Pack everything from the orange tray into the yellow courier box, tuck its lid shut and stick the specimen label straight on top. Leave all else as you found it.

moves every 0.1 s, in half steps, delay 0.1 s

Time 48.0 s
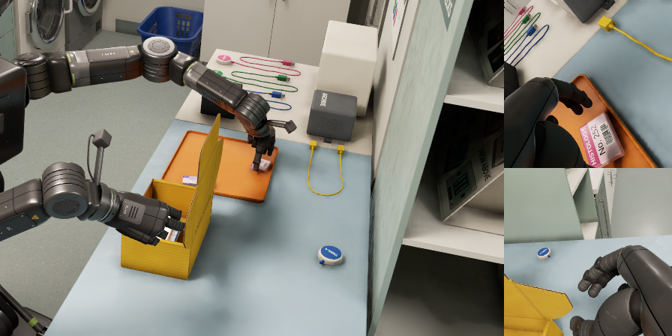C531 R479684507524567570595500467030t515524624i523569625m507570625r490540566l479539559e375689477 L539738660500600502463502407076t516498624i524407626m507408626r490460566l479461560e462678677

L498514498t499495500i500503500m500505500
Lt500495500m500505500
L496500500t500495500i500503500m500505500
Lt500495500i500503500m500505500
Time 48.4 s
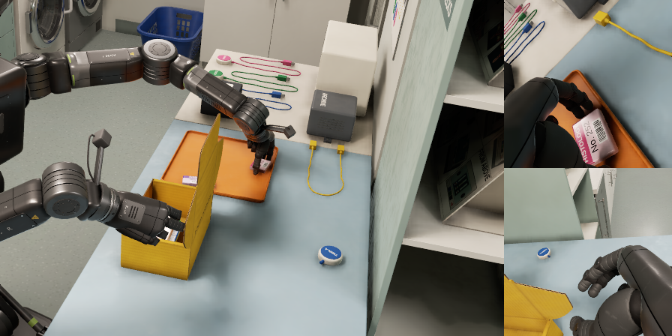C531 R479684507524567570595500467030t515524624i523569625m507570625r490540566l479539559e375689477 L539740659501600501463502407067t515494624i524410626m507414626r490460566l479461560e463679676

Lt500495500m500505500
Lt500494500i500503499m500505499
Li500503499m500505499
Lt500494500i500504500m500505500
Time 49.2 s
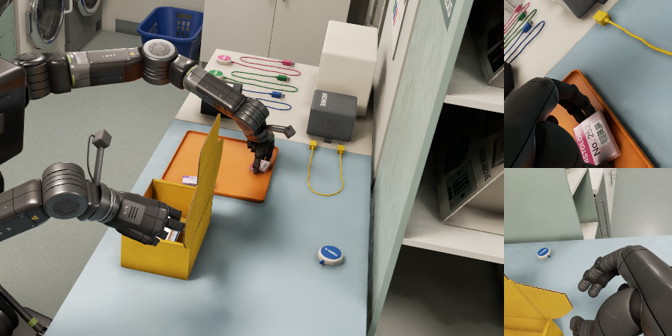C531 R479684507524567570595500467030t515524624i523569625m507570625r490540566l479539559e375689477 L539740659500600501463501407057t515493624i524421625m507421625r490460566l479461560e463679677

Li500505500
L496486500t500495500i500501500m500501500e500486496
L494460497502502500500t500486500i500503500m500505499r500500498l500499498
L474440483500512500500t501479498i499506499m500508498r500500497l501500497
L444438466500528500500t501480498i499510499m499509498l501499497
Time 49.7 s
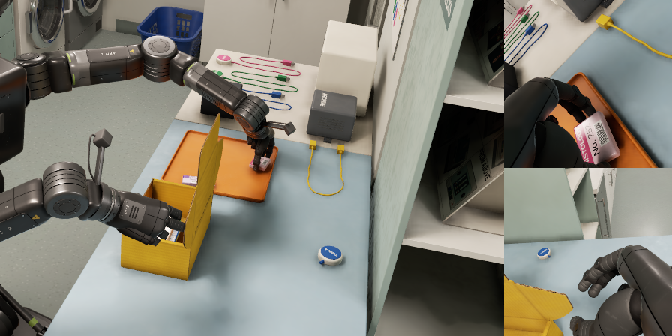C531 R480684507524567570595500467030t515524624i523569625m507570625r490540566l479539559e375689477 L539736659500600502462502407054t515490624i524421626m507421625r490460565l478461558e462677677

L416446451500540500500t501480498i499512498m499510498r500500497l501499497
L405452442500546500500m499511498r500500497
L403456438500546500500m500510498r500500497l500500498
L405456438500546500500r500500497l500500498e474482537
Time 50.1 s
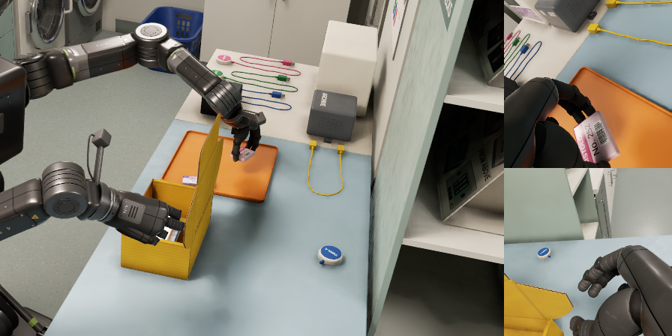C531 R479684507524567570595500467030t515524624i523569625m507570625r490540566l479539559e374689477 L523726649501600502439502421053t515490624i524422625m506422625r490460561l479460555e457672688

L403458436500548502500
L401456436500550502500r500499497l500499498
L402458434500548502500
L408458431498548502500
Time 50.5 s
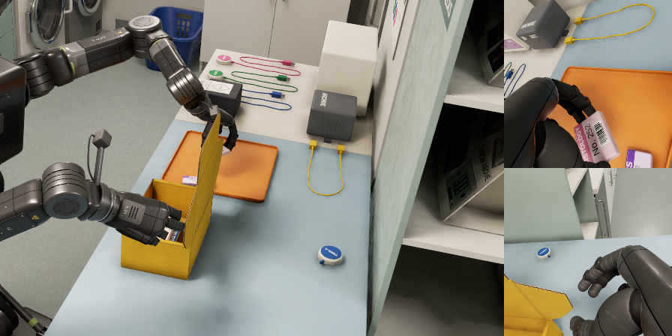C531 R479684507524567570595500467030t515524624i523569625m507570625r490540566l479539559e375689477 L505718637502600502417503444053t515490624i524422625m506422625r490460558l479459553e452670695

L415466421498546502500t502479498r499499499l500499499e501474488
L426472409500546502500
L441478396500542500500
L458486388500536502500r500499499l500500499
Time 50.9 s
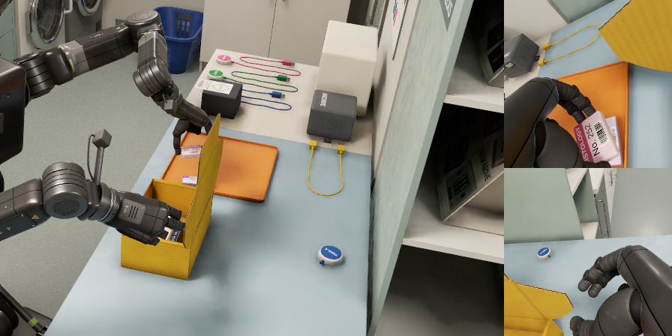C531 R479684507524567570595500467030t515524624i523569625m507570625r490540566l479539559e375689477 L490712621502600501404503472053t515490625i524422625m506422625r490459557l478458551e452665693

L470494385498532502500
L478498384498530500500e529474412
L479500382498528500500
L481498381500528500500
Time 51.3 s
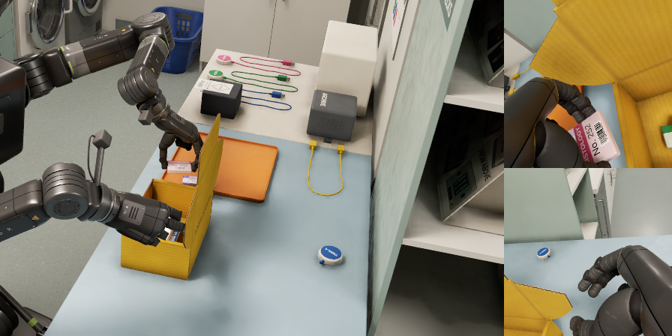C531 R480684507524567570595500467030t515524624i523569625m507570625r490540566l479539559e375689477 L484712598502600500400502493053t515490625i524422625m506422625r490458556l478458551e458661678

L483500381500528500500
L483500381498528500500
L485500397498524500500e507494419
L487498419498520498500
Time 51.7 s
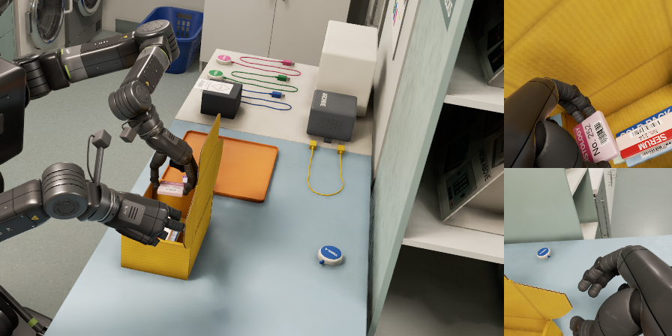C531 R479684507524567570594500467030t515524624i523569625m507570625r490540566l479539559e375689477 L481712575501600501401501512053t515490625i524422625m506422625r490458556l478458551e462659659

L491498449498512498500
hold
L498498496498502500500
L500498504
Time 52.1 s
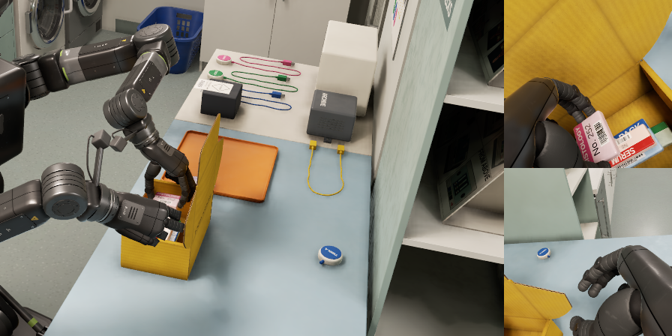C531 R479684507524567570595500467030t515524624i523569625m507570625r490540566l479539559e375689477 L480712565502600500402502519053t515490625i524422625m506422625r490458556l478458551e463658649

hold
L500502502
L498516502
L498536504
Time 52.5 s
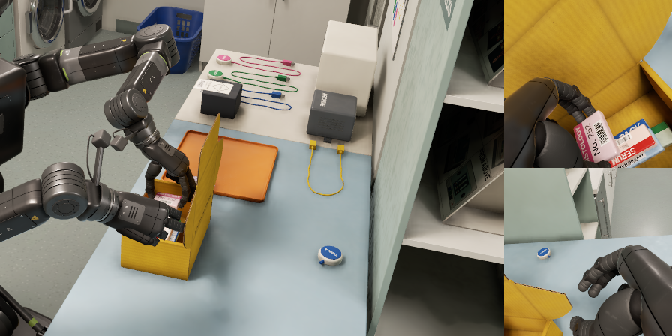C531 R479684507524567570594500467030t515524624i523569625m507570625r490540566l479539559e375689477 L480713565502600499402502520053t515490625i524422625m506422625r490458556l478458551e463658650

L500556504
L500566504
L500560504
L498544504e506520495
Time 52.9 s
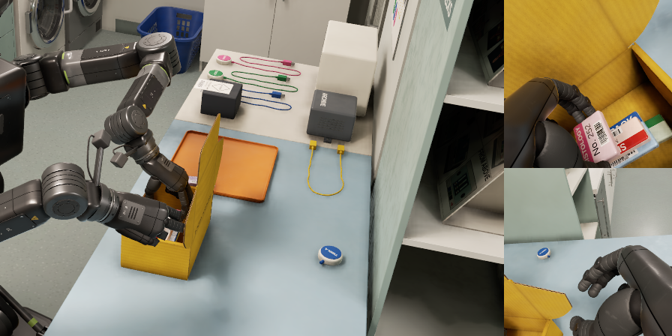C531 R479684507524567570594500467030t515524624i523569625m507570625r490540566l479539559e375689477 L480724566502600500402502520053t515490625i524422625m506422625r490458556l478458551e464664649

Re500494500 L498528502500498498500e501508494
L498520502
L498508502
L498506502
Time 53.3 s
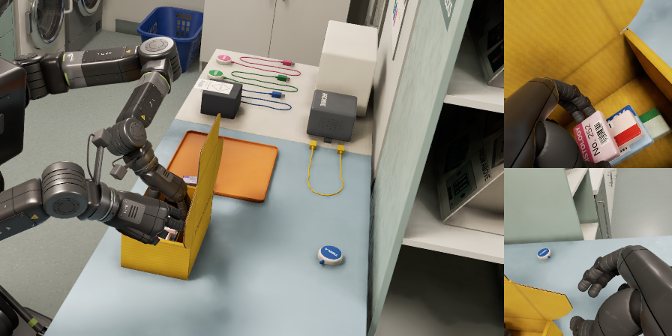C531 R479684507524567570595500467030t515524624i523569625m507570625r490540566l479539559e374688477 L480730566502600500402502519053t515490625i524422625m506422625r490458556l478458551e465666648

hold
hold
L500500504500502500500t501490499i499505499m500505499
L500500504500504500500t501500500i500500501m500500501
L498500502500502500500t500501500i500499500m500499500
